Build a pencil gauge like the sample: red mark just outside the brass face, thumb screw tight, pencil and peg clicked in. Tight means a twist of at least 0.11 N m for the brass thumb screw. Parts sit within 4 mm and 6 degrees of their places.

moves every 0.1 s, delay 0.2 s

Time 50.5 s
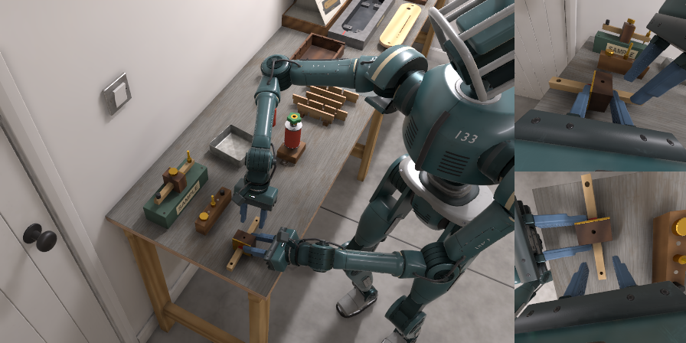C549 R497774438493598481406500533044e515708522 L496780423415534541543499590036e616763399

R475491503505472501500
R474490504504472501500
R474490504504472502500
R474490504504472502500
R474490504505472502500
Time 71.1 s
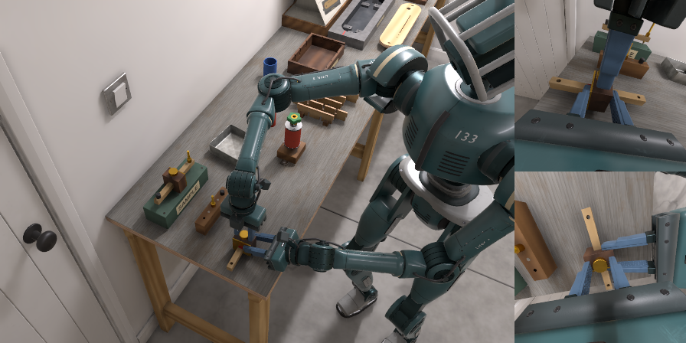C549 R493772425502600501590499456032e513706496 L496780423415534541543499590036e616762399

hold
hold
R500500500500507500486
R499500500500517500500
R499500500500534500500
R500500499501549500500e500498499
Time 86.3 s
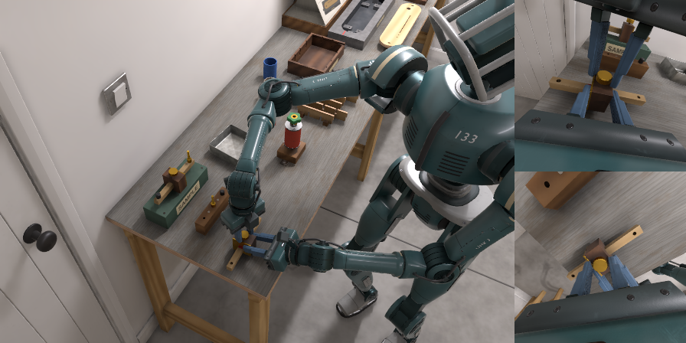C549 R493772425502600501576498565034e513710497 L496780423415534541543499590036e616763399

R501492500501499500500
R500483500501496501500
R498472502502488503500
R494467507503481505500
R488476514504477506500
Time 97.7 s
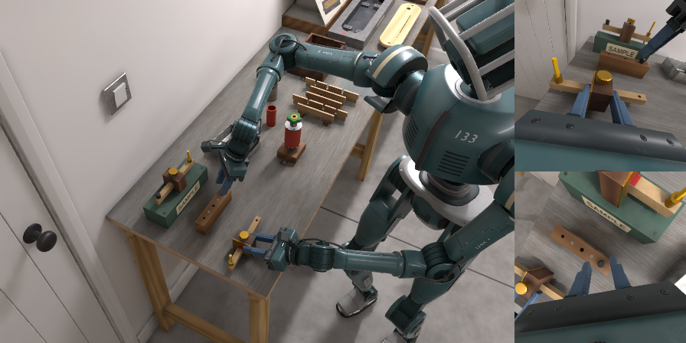C549 R475770465468594490469500595034e521703539 L496780422415534540543499590036e616762399

R500507500
hold
hold
R500500500500500500466
hold
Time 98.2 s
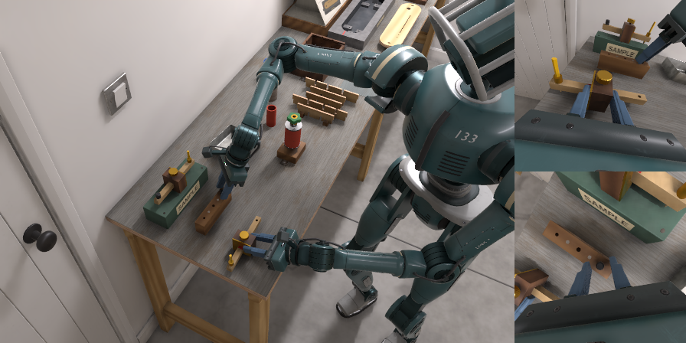C549 R475775465467594490469499595034e521704538 L496780422415534540543499590036e616762399

hold
hold
hold
hold
R500499500
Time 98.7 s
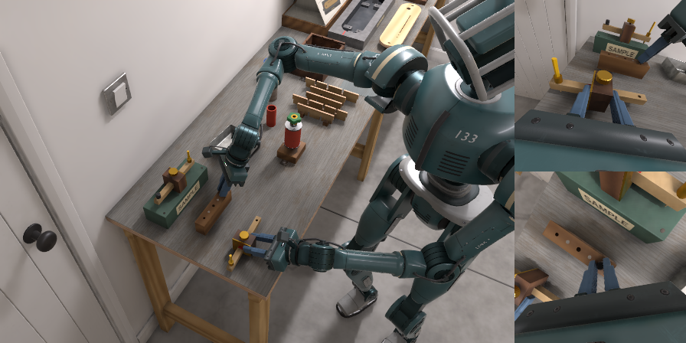C549 R475775465467594490469499595012e521704538 L496780422415534540543499590036e616762399

R500491500
R502484498500499500500
R512482489500496500500
R524486479500493500500
R534494469500491500500
R540501464500490499500e491500482
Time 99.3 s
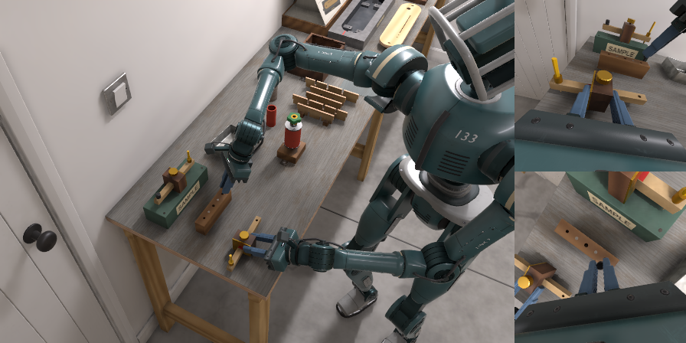C549 R479768462467594488465499594012e521703538 L496780422415534540543500590036e616762399

R541505464500490499500
R537506468500490500500
R526511478500493500500
R513514489500496499500
R504510496
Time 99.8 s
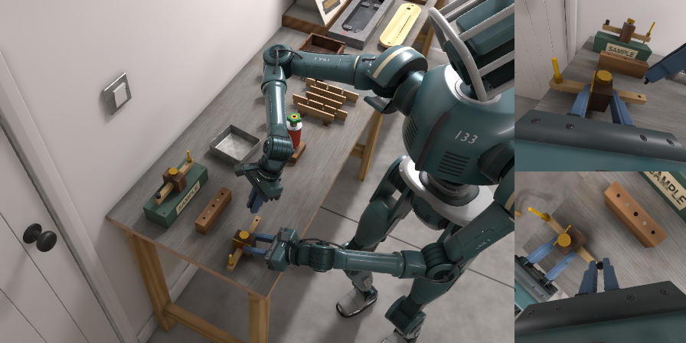C549 R499769444470594483449499586012e517704529 L496780422415534540543499590036e616763399

hold
hold
R499501501499500501500
R499503501497500501500
R499505501498500501500
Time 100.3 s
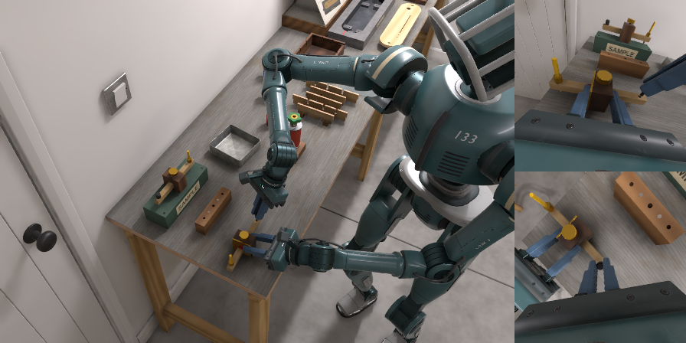C549 R501772442471594482447500585012e516706526 L496780422415534540543499590036e616763399

R499505501499500501500
R500504500
R500504500
R500505500
R500504500
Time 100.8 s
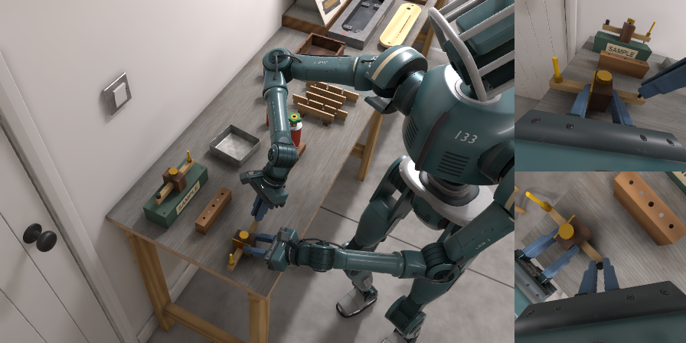C549 R500775443469593480447501585012e517707528 L496780422415534540543499590036e616763399

R500503500
hold
hold
R500505500 L500500500501500499500
R500508500
R500510500 L500500500502500499500
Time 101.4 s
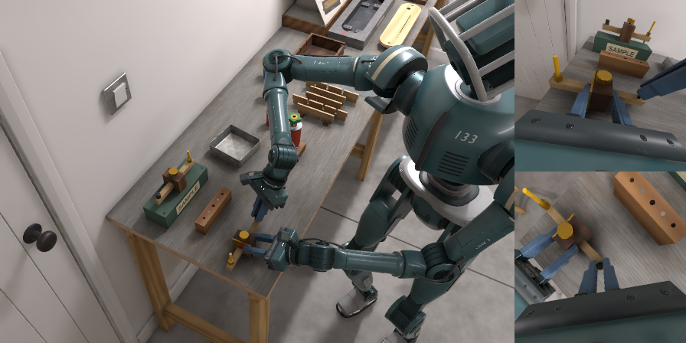C549 R500776443469593479447501585012e517708527 L496780423415534540543500590036e616763399

R500510500
R500512500 L499500500503500498500
R500513500 L499501500504500498500
hold
hold
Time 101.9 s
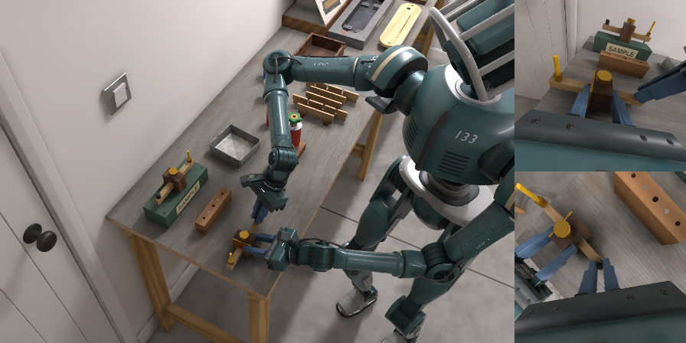C549 R500778443469593479447501585012e517709527 L496780423415534540543500590036e616763399

R500506500 L499501500503500498500
R500502500 L499500500502500499500
R499498500 L500500500501500499500
R499496500 L500500500500500500500
R499496500
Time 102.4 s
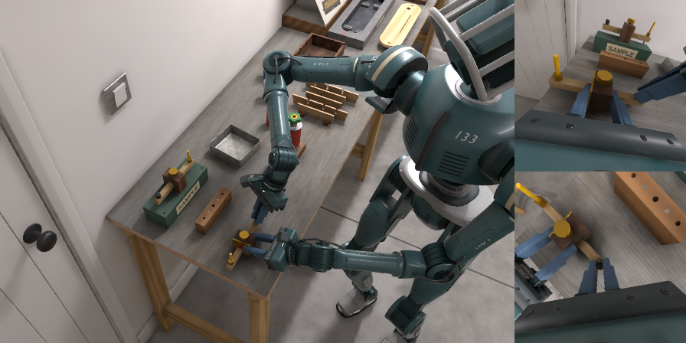C549 R500778443469593480447501585012e517709527 L496780423415534541543499590036e616763399

hold
R500501500
R500503500
hold
hold
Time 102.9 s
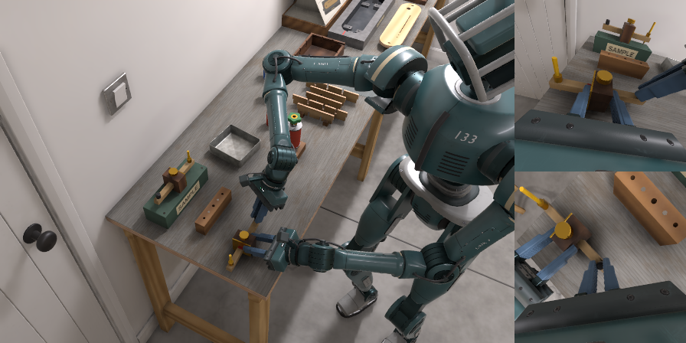C549 R500777443469593480447501585012e517709527 L496780423415534541543498590036e616763399

hold
R500500500500500500528 L500500500500500500527
hold
hold
hold
